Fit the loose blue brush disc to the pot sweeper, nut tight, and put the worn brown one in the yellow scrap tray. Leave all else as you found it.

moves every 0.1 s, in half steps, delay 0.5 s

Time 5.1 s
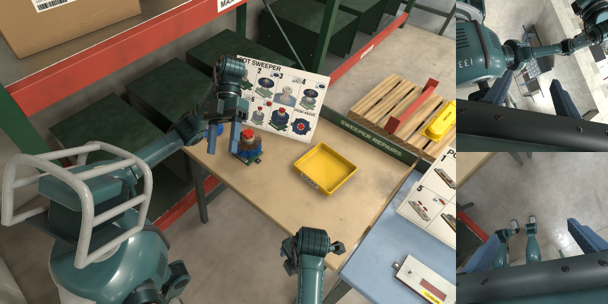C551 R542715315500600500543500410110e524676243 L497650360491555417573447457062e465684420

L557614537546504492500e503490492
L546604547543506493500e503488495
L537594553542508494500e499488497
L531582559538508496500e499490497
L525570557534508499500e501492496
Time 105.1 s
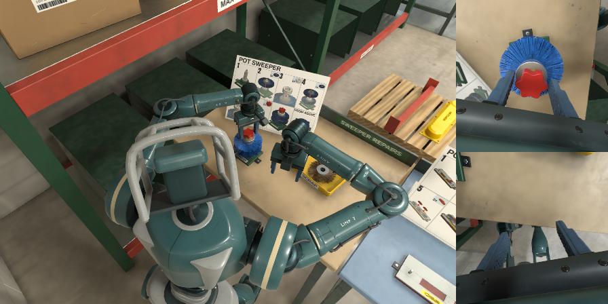C551 R545721402500600500592500460076e599677350 L517735459501600500417501444055e443684440

L500500500
L500500500500510500500
L500500500500528500500
L500500500500554500500
L500500500500578500500
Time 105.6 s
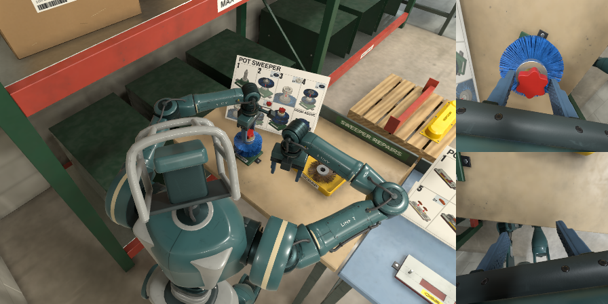C551 R545721402500600500592500460076e599677350 L517735459500600500446500416045e444683440

L500500500500596500500
L498500499500608500500
L498500499500612500500
L498500499498612499500
L498500499498612499500
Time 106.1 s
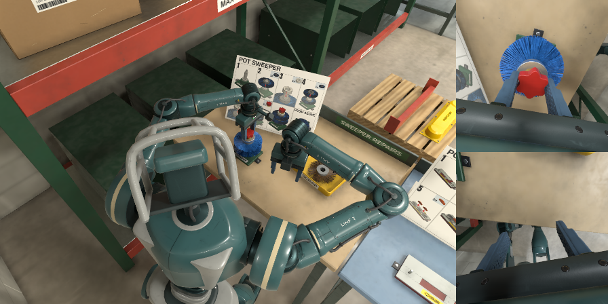C551 R545721402500600500592500460076e599677350 L517735459500600500419500441042e444684440

L498500499498612499500
L498500499498612499500
L498500499498612499500
L498500499497612501500
L498500499497612501500
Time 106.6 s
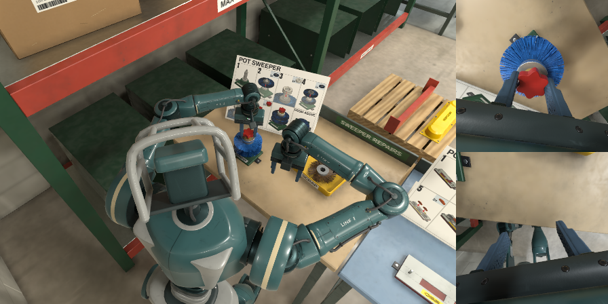C551 R545721402500600500592500460076e599677350 L517735459500600500408500538042e444685440

L498500499497612501500
L498500499497612501500
L498500499497612501500
L497500501497612501500
L497500501497612501500
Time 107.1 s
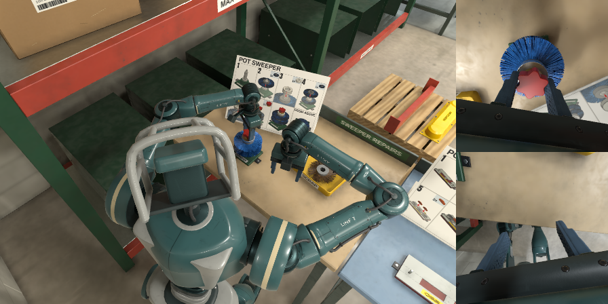C551 R545721402500600500592500460076e599677350 L517735459500600501486499599042e444686440

L497500501499612502500
L497500501499610502500
L497500501499612502500
L497500501499612502500
L497500501499612502500
